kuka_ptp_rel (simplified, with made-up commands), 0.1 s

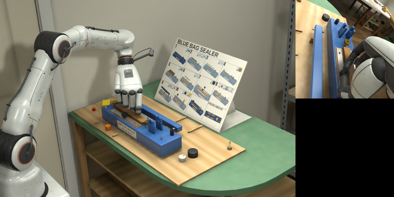R joints -21 36 74 -65 122 101, 611 102 78, 0 -1 -100, -49 -87 1, 6, tips 23 47 154, 27 85 156, 9 64 89, -14 61 80, -31 60 72. Torso joints 457. Base. Camera -321 -1293 960, 52 73 -44, 80 -60 -5

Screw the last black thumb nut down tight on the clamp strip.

GRIP(0.0)
